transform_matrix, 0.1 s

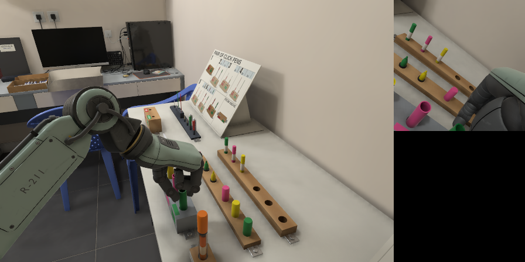R 367 389 90, 7 3 -100, 92 39 8, 4, tips 20 40 148, 21 72 150, 8 54 76, -13 51 67. Camera 435 -18 450, -7 89 -45, 100 7 -2
matrix: -0.390 0.918 0.070 0.367 0.921 0.388 0.029 0.389 -0.001 0.076 -0.997 0.090; gripper: 0.004; thumb: 0.020 0.040 0.148; index: 0.021 0.072 0.150; middle: 0.008 0.054 0.076; ring: -0.013 0.051 0.067

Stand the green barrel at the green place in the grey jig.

matrix: -0.390 0.918 0.071 0.367 0.921 0.389 0.031 0.389 0.001 0.078 -0.997 0.086; gripper: 0.000; thumb: 0.020 0.048 0.146; index: 0.022 0.064 0.147; ring: -0.013 0.050 0.068
